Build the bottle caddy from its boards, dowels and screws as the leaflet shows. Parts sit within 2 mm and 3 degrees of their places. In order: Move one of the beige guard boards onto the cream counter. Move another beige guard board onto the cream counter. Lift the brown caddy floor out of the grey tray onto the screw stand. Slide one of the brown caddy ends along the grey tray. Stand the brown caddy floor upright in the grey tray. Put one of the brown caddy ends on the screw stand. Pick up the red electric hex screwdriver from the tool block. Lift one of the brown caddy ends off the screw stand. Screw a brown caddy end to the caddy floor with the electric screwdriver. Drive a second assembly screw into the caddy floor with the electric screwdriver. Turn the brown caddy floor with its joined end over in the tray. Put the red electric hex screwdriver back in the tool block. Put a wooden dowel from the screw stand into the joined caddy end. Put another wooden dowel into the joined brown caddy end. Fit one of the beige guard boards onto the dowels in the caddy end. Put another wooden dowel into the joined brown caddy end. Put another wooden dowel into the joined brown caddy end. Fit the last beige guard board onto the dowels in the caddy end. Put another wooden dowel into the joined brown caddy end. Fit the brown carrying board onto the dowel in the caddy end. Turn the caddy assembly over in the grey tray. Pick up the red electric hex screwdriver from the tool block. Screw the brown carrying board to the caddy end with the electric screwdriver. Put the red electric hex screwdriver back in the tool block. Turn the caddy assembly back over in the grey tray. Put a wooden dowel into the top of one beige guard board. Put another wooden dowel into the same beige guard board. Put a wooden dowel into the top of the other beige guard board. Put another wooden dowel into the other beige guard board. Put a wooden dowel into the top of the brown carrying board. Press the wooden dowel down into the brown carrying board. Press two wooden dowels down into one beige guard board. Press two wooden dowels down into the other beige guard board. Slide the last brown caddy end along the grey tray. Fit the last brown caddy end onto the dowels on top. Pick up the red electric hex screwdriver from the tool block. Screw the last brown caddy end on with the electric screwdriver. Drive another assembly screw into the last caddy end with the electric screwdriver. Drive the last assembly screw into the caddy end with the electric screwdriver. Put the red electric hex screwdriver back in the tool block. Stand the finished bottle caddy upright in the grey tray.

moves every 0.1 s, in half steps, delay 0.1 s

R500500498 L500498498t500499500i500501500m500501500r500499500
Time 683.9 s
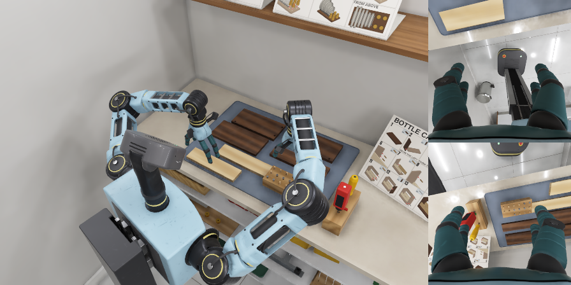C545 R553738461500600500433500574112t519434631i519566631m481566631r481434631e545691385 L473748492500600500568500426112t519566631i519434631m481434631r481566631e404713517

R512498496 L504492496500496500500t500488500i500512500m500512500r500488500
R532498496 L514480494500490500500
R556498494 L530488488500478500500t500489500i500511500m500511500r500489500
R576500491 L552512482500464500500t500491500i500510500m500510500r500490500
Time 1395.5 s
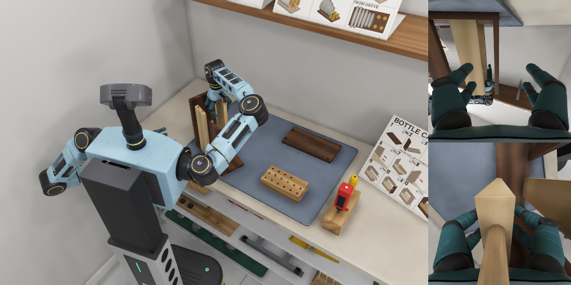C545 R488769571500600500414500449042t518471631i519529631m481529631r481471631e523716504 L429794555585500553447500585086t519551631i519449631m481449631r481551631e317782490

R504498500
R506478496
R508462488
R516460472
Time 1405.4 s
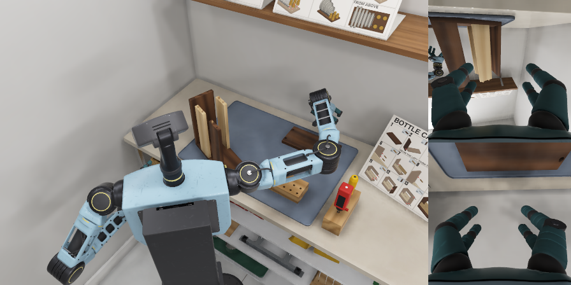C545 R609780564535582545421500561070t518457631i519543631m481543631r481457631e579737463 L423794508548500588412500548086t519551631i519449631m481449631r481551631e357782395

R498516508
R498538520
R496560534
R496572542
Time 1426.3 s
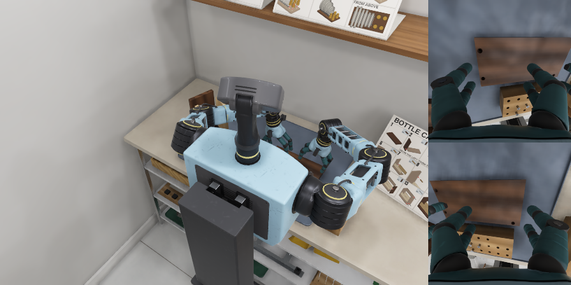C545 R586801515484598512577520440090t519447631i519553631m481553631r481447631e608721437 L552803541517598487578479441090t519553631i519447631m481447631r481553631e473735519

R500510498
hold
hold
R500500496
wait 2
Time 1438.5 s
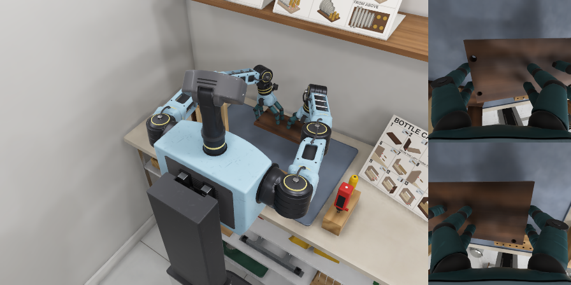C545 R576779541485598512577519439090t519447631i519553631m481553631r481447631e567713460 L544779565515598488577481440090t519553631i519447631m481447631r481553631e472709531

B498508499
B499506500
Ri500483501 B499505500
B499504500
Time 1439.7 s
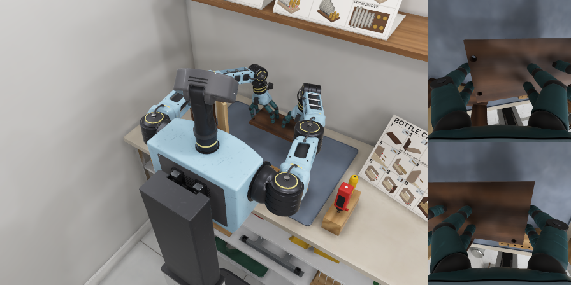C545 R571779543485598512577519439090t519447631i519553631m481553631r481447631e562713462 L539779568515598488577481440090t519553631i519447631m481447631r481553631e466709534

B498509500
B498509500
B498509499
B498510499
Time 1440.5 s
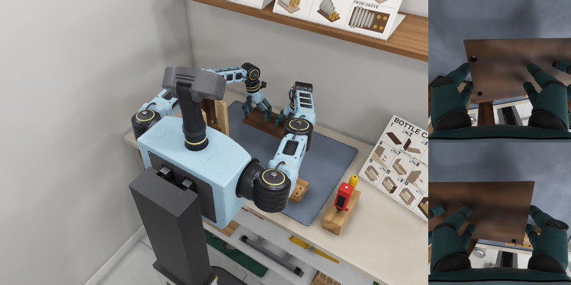C545 R563779546485598512577519439090t519447631i519553631m481553631r481447631e554713465 L532779571515598488577481439090t519553631i519447631m481447631r481553631e459709537

Ri500483500 B498507499
B499506500
Li500523501 B499505500
B499503500
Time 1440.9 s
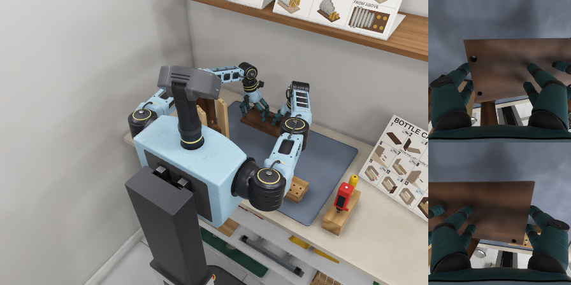C545 R561779547485598512577519439090t519447631i519553631m481553631r481447631e552713466 L529779572515598488577481439090t519553631i519447631m481447631r481553631e457709539

hold
Ri500484501 B500502500
B499504500
B499506499
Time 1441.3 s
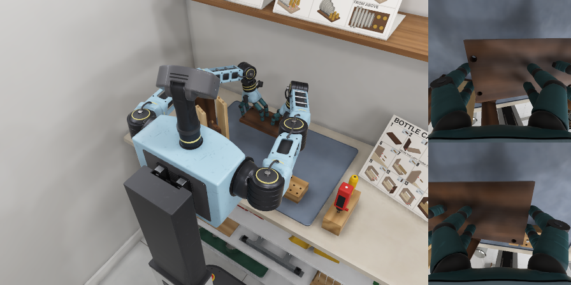C545 R560779548485598512577519439090t519447631i519553631m481553631r481447631e550713467 L529779572515598488577481439090t519553631i519447631m481447631r481553631e456709539

Ri500484502 B499506500
B499505500
hold
hold
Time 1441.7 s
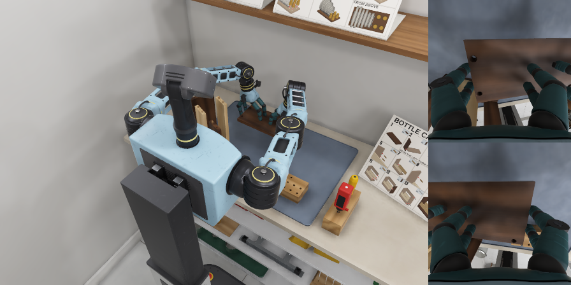C545 R557779549485598512577519439090t519447631i519553631m481553631r481447631e548713468 L526779573515598488577481439090t519553631i519447631m481447631r481553631e453709540

hold
hold
hold
Ri500483502
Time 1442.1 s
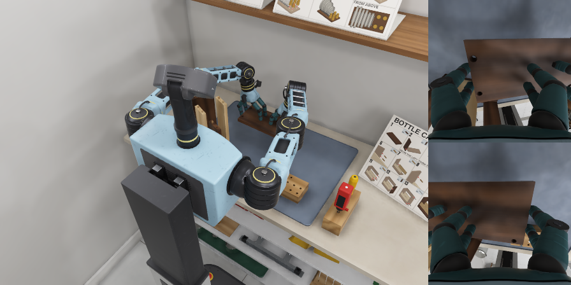C545 R558779549485598512577519439090t519447631i519553631m481553631r481447631e548713468 L527779573515598488577481439090t519553631i519447631m481447631r481553631e453709540

hold
hold
hold
R486484498i500483501 L510486486
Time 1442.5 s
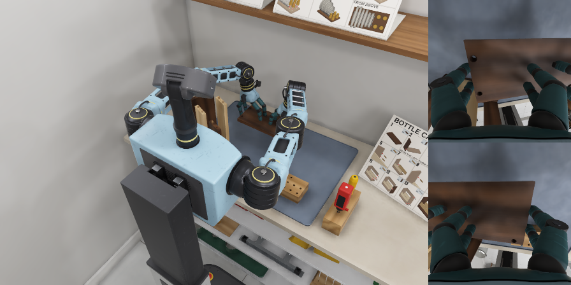C545 R558779549485598512577519439090t519447631i519553631m481553631r481447631e548713468 L526779573515598488577481439090t519553631i519447631m481447631r481553631e453709540

R486472498m500476501 L508474486
R486456498 L508456486
R486444496 L508444484
R486430496i500483501 L508430484
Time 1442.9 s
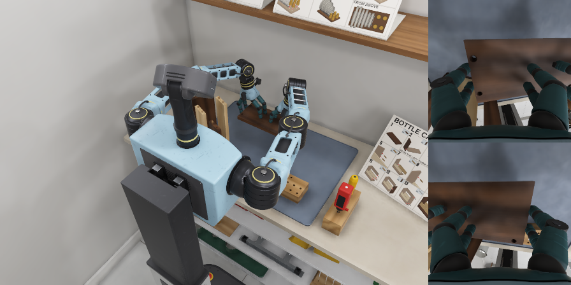C545 R558775549485598512577519439090t519447631i519553631m481553631r481447631e550711467 L527775573515598488577481439090t519553631i519447631m481447631r481553631e453707540

R486416496 L508418486
R488404498 L506404486
R488394498502498504500m500476501 L506394486
R486388496 L504388486
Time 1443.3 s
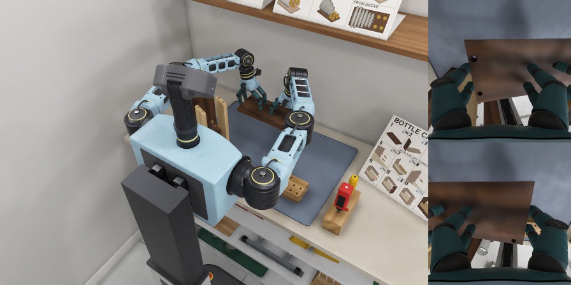C545 R558761549485598512577519439090t519447631i519553631m481553631r481447631e555705465 L527761573515598488577481439089t519553631i519447631m481447631r481553631e451702541

R480388494502500504500 L498390488
R458400490502504502500 L480400486498506498500m500518501
R430416485502510502500 L458418484498512498500i500522501
R402444479502514502500 L434446484498516498500
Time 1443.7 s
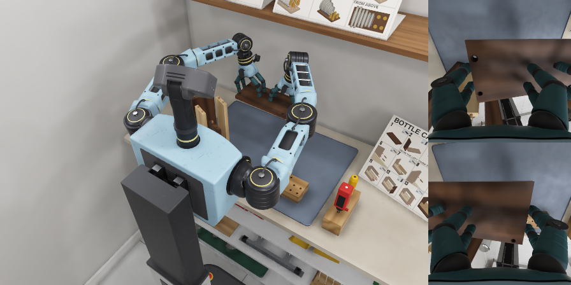C545 R555744548485598512576519438089t519447631i519552631m481552631r481447631e556697464 L524744573515598488576481438089t519553631i519448631m481448631r481553631e449694542

R382468475502516504500 L416470483498520498500i500521501
R372484473502518504500 L408486483498522498500m500517501
R370492473500520504500i500484501m500477501 L406496483496522498500
R370494473500520504500 L408498483496522498500
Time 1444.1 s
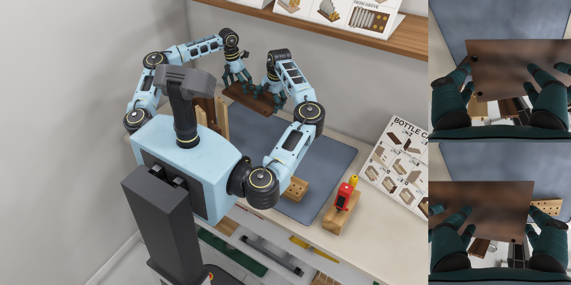C545 R537739543487598514569519430089t519447631i519552631m481552631r481447631e560693461 L509739572515598487569481430089t519553631i519448631m481448631r481553631e434691545

R372496475502520504500m500478501 L408498483496522500500i500520501
R374496475502518504500i500485501 L408498481498522500500m500516501
R376496475502518502500 L410498481498522500500e422504491
R384494477502518502500 L418498481498520500500e432502488
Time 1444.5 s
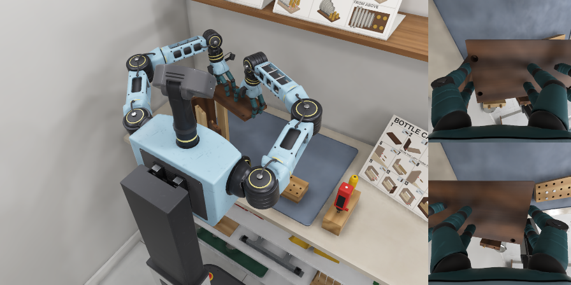C545 R517738539488598515560519423089t519447631i519552631m481552631r481447631e559691461 L493739571513598485560480423089t519553631i519448631m481448631r481553631e419693545

R396494481502516502500m500479501 L426498481496518500500i500519501
R412496485502514504500 L438498482496514500500
R426496487502510504500 L450498484498512500500
R442496490502508502500i500486501m500480501 L464498484498510500500m500515501
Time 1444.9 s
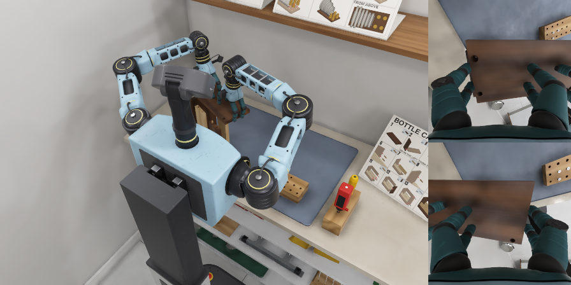C545 R500738535490598516553519417089t519447631i519552631m481552632r481447631e553689465 L479739570512598484553480417088t519553631i519448631m481448631r481553631e407693543

R456496492502506502500 L474498484498508500500i500518501
R472496496 L486498486
L494498488i500517501
Rm500481501
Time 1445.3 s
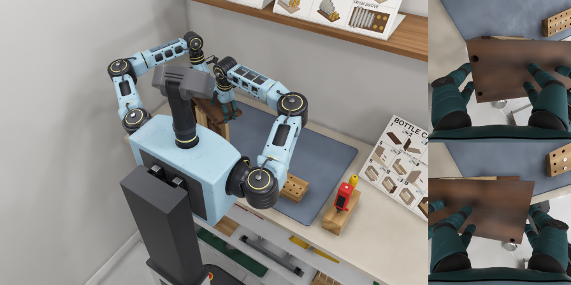C545 R494738534490598516550519415089t519447631i519552631m481551632r481447631e549688466 L475739569511598484550480415088t519553631i519448631m481448631r481553631e402694541

Rm500482500
R496498502i500487501 Lm500514501
Li500516501
R496502502504500502500
R500508506506498504500m500483501 L504502490502498500500
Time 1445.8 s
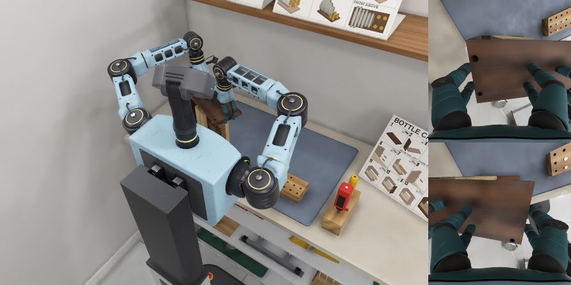C545 R494738534490598516550519415089t519447631i519552631m481551631r481447631e549688466 L474740569511598483550480415088t519553631i519448631m481448631r481553631e402694541

R502512506 L504506490502498502500
R502514506506496504500i500487501m500484501 L506510490502498502500i500515501m500514501
R500510504 L504508490
Ri500488501 L504504490
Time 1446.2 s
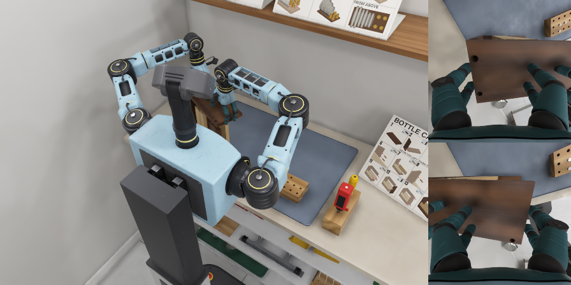C545 R494740535488598518551521417089t519447631i519553631m481552631r481447631e550689466 L474741570510598485551482416089t519553631i519448631m481447631r481553631e402694541

Rm500484501
R496498502 Lm500513501
Rm500485501 L504498488i500514500
hold
hold
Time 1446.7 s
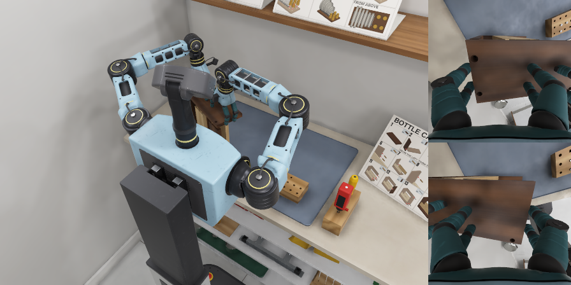C545 R494741535488598518551522417090t519447631i519553631m481552631r481447631e551690466 L474741570510598485551482416089t519553631i519448631m481447631r481553631e402695541

R500500502m500485501 L504500488i500514501
R500502502 L504504488500500498500
R498506502m500486501 L504506488
R498506502 L504508490
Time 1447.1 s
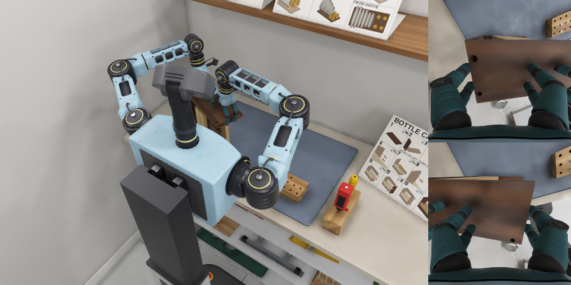C545 R494742535488598518551522417090t519447631i519553631m481552631r481447631e551690466 L474742570510598486551482416089t519553631i519447631m481447631r481553631e402695541

R496506500 L504508490
R498506500 L504508490498500500500m500514502
Rm500486501
Li500514502
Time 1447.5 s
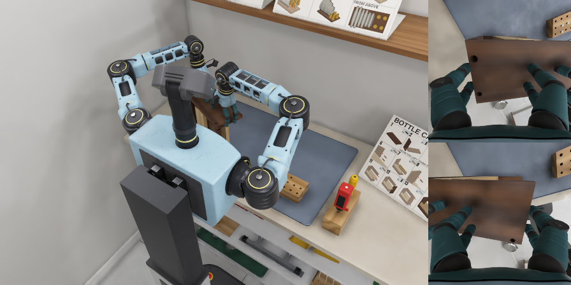C545 R494743535488598518551522417090t519447631i519553631m481552631r481447631e551691466 L474743569510598486551482416089t519553631i519447631m481447631r481553631e401695541

Ri500488501
Rm500487501
hold
hold
R500500500t500497500i500492502m500491502r500497500 L502502494t500503500i500510502m500511502r500503500
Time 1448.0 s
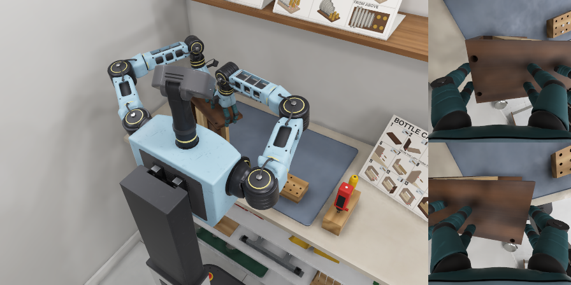C545 R494743535488598518551521417089t519447631i519553631m481552631r481447631e551691466 L474743569510599486551483416089t519553631i519447631m481447631r481553631e402695541

R502500496i500493502m500492502 L500502496i500509502m500510502
R504498494m500493502 L498500498i500508502m500509502r500503500
R504498492i500494502 L496500500i500507502m500508502
R506498490i500496501m500496501 L496500502i500505502m500506502
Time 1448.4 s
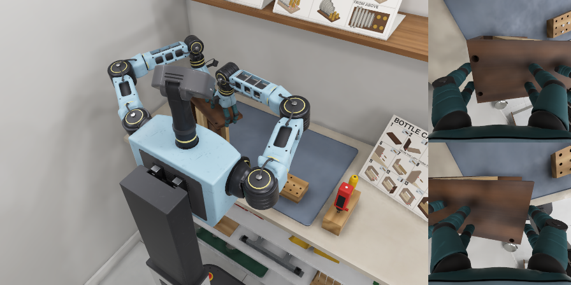C545 R495743534488598518551522417091t519444631i519552632m481551632r481445631e551691466 L474743570510598486551483416091t519555631i519448632m481448632r481555631e402695541

R506498490i500498501m500498501 L496500504i500503501m500504501
R506498488i500500501m500500501 L496500504i500501500m500502501
R506498486i500504500m500503500 L494500506i500499499m500500499
R506498486i500506499m500506499 L494498506i500494498m500495499
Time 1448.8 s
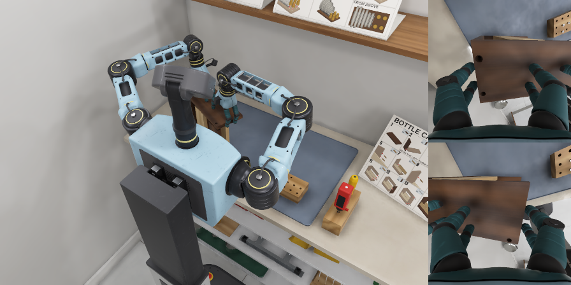C545 R495743533487597519551523417089t519444631i519549633m481548633r481444631e553691465 L473744571510598485551482416087t519556631i519452633m481452633r481556631e402695541

R506498486i500506498m500507498 L494496506i500493498m500493498
R506490488 L496488504i500494499m500493499
R504480490 L496478502t500495500i500503499m500502499r500494500
R502472492 L498470500t500489500i500511500m500510499r500488500
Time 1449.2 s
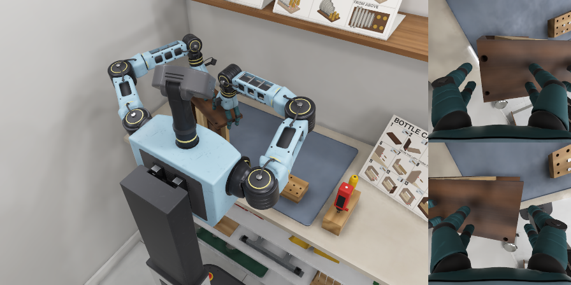C545 R496743532487597519551523417094t519444631i519555632m481554632r481444631e555690464 L473743573510598485551482416092t519556631i519447632m481448632r481556631e402695541

R500470494t500506500i500495500m500495500r500505500 L498468498502500500500t500489500
R496474498496500498500t500512500i500488500m500489500r500511500 L500472490506500504500t500489500i500511500m500510500r500489500
R490478502494500494500t500512500m500489500r500511500 L504478482512502508500t500489500i500511500m500512500r500489500
R482486506490500492500t500512500i500489500m500489500r500511500 L506490474516502512500t500489500i500511500m500511500r500488500
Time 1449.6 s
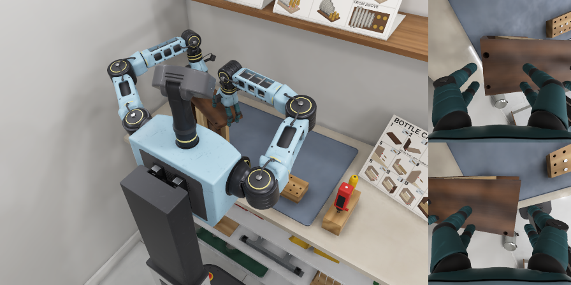C545 R497738531488597519551522417086t519449631i519552631m481552631r481448631e555688464 L472738573510598486551483416071t519544631i519456632m481456631r481545631e402694541

R476492508488502492500t500512500i500489500m500489500r500511500 L508502474516502512500t500491499i500514499m500515499r500485499
R474498510488502492500t500510500i500489500m500489500r500511500 L506512478512502508500t500497500i500503500m500503500r500497500
R474502512488502492500t500505500i500496500m500491500r500509500 L504518484508502506500t500489498i500515497m500515497r500485497
R474506512488502490500t500503500i500495500m500495500r500505500 L502516490t500500501i500498500m500498500r500502500
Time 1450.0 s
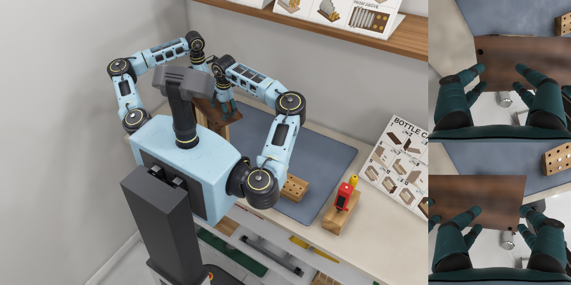C545 R493736533492599512551514415058t519464631i519539631m481539631r481461631e547687467 L473738570504600494551493414048t519533631i519469631m481469631r481531631e402693541

R476508510490502492500t500503499i500496499m500497499r500503499 Lt500501500
R482514506494500494500t500509498i500486498m500489498r500511498
R490518500t500499500i500498500m500499500r500501500 Lt500502500
R498514498500500498500t500498500
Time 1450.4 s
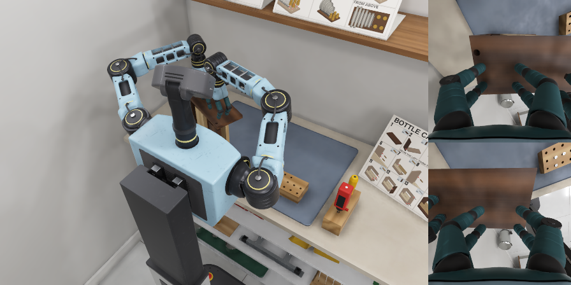C545 R489738535497600505551506414047t519469630i519532631m481532631r481468631e537688471 L473740569502600496551496414047t519532631i519469631m481469631r481532631e402694541

Rt500496501
hold
R500500496
hold
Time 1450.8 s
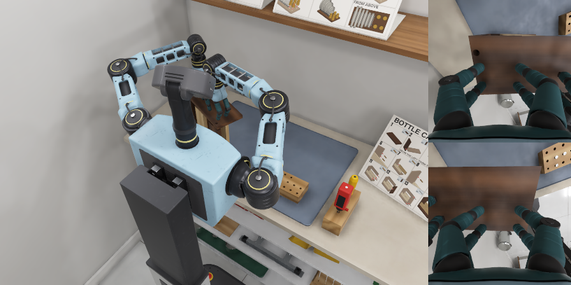C545 R489740535498600505551505414049t519467631i519532631m481533631r481467631e536688471 L473740569502600496551496414049t519533631i519467631m481467631r481533631e402694541

hold
hold
hold
L504498494
R502498496
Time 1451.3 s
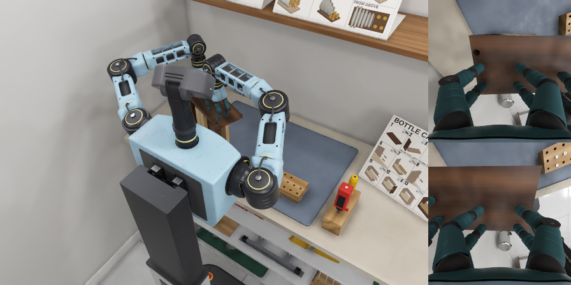C545 R489740535498600505551505414049t519467631i519533631m481533631r481467631e536688471 L473740569502600496551496414049t519533631i519467631m481467631r481533631e402694541

hold
hold
hold
R500504494498502500500 L500502498
R500508494496502500500 L498506498502500500500
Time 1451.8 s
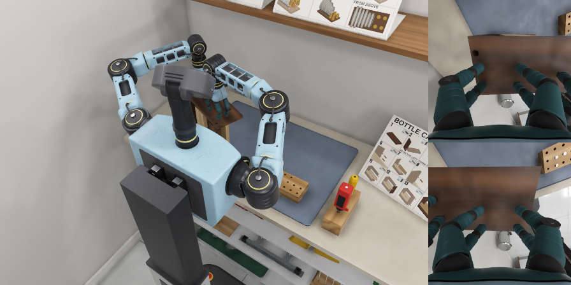C545 R489740535498600505551505414049t519467631i519533631m481533631r481467631e536688471 L474740569502600496551496414049t519533631i519467631m481467631r481533631e402694541

R500512494 L498510498
R500514496 L498512498
R500514496 L500512496
R500516496 L500516496
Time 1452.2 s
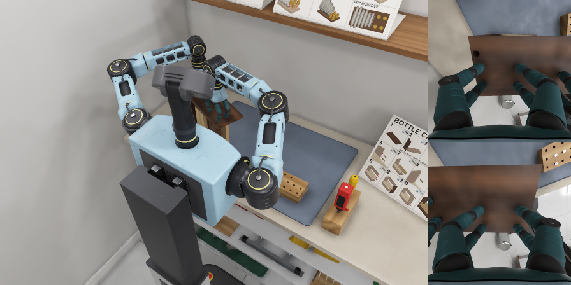C545 R489742535498600503551503414049t519467631i519532631m481533631r481467631e536689471 L473741569502600497551496414049t519533631i519468631m481468631r481533631e402694541

R500518498500500500500 L500520498
R500522500i500502501 L500524498e500500500
R498524500i500503501 L500526498m500500501
R498526502i500504501m500504501 L500528500
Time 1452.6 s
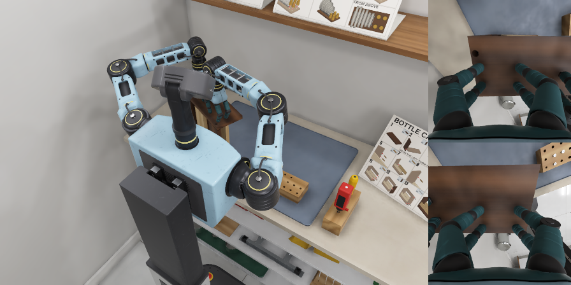C545 R489743534499600502551502414047t519467631i519530630m481531630r481467631e535690472 L473742569502600499551498414050t519533631i519467631m481467630r481533631e402694541

R498526502i500505501 L500528500i500500501
Ri500506502m500505501
Ri500507502m500506502 Lm500501502
hold
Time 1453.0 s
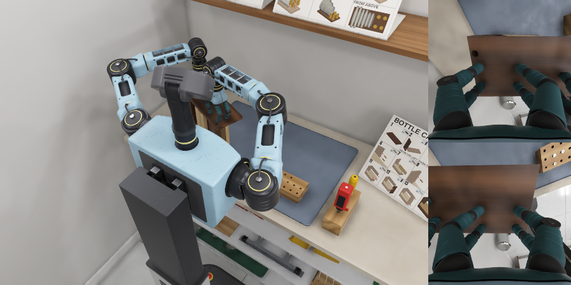C545 R489743534499600502551502414046t519467631i519530630m481530630r481467631e534690472 L473743568501600500551499414050t519533631i519466630m481466630r481533631e402693541

Ri500508502m500507502
Ri500509503m500508502
Lt500501500i500501501m500502502
Rt500499500i500510503m500509502 Li500501502
R500526502 L498526502
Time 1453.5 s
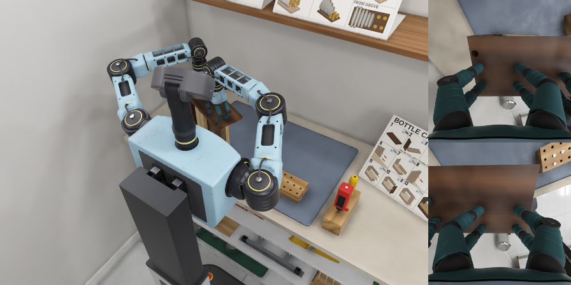C545 R489743534499600502551502414046t519467631i519530630m481530630r481467631e534690472 L473743568501600500551500414050t519533631i519466631m481466630r481533631e402693541

R500530502i500511503m500510502 L500528502i500501502m500502502
R500532502 L500530500
R500534502i500512502m500511502 L500532500
Ri500513502m500512502 L500534500
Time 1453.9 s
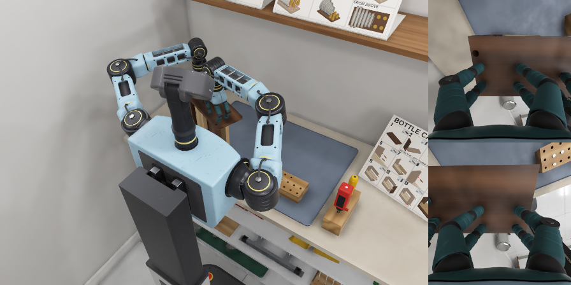C545 R489743534500600502551502414047t519467631i519530630m481530630r481467631e534690472 L473743568501600501551500414050t519533631i519467631m481467631r481533631e402693541

L500534502
Ri500514503m500513503 L500534502i500501501
Ri500515503
Ri500516502m500514502 Lt500499500
Ri500517502m500515502
Ri500518502m500516502
Ri500518502
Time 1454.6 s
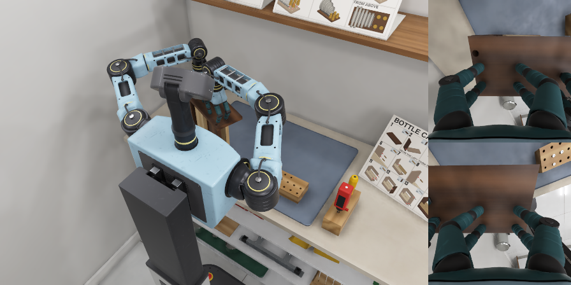C545 R489743534500600501551501414047t519467631i519530631m481530631r481467631e533691472 L473743568501600501551501414050t519533631i519467631m481467631r481533631e402694541

Ri500519502m500517502
Rm500518502 L500534502
R500534502i500520502 L500536502r500500501
R500536502m500518501r500500499 L500538502
Ri500521501m500519501 L500540502i500500501
Rr500500499
Ri500521501r500500501 Li500500501
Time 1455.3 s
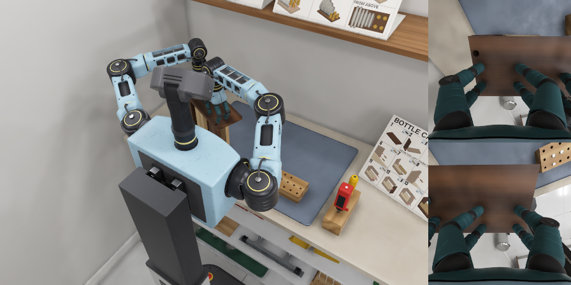C545 R489743534500600501551501414048t519467631i519531631m481532631r481467631e533691472 L473743568501600501551500414049t519533631i519467631m481467631r481533631e402694541

Ri500522501m500518501r500500501 Li500500501m500501502
Rm500519501 Li500499500
Lr500499500
Ri500523501
R502526502 L500534500
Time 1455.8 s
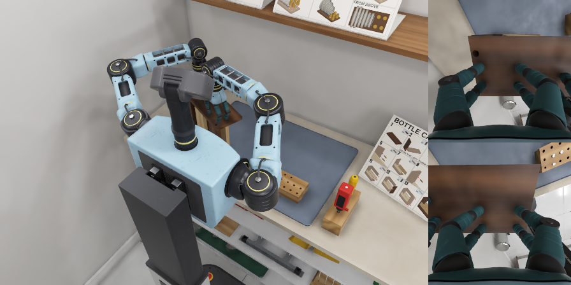C545 R488743534500600501551501414049t519467631i519531631m481532631r481467631e533691472 L473743568501600500551500414049t519533631i519467631m481467631r481533631e403694541

R502506498502500502500i500523500 L500518500494500498500t500501500
R504482492i500523500m500519500 L498500500496500498500
R510452482502502502500 L496478502498500498500
R514424474502502502500i500498500m500496500 L494454506500500496500
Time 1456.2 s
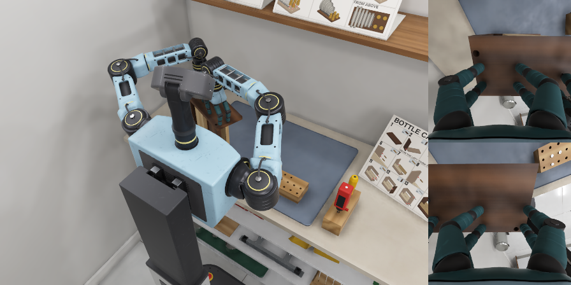C545 R489742534500600500551500414067t519466631i519550632m481548632r481467631e533690472 L473743569500600500551500414050t519533631i519467631m481469632r481533631e403694541

R516416464500500500500i500485500m500486500 L488434510502500496500m500499500
R514430462i500482500m500484500 L484428512m500499499
R510456472i500486499m500489499 L484436514
L490452516m500499499
